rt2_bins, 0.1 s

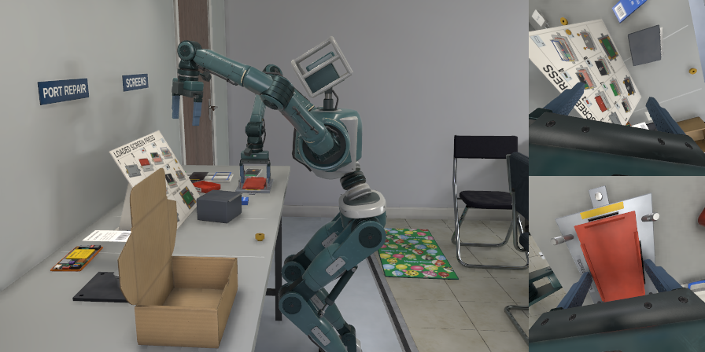R 320 -34 29, 0 0 -100, 100 0 0, 94. L 493 375 331, 12 -2 -99, -72 69 -10, 110. Base. Camera 100 1872 504, 9 -97 -23, -100 -9 -1

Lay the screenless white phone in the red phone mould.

0 128 128 133 128 128 128 38 128 128 128 128 128 128 0 128 128 128
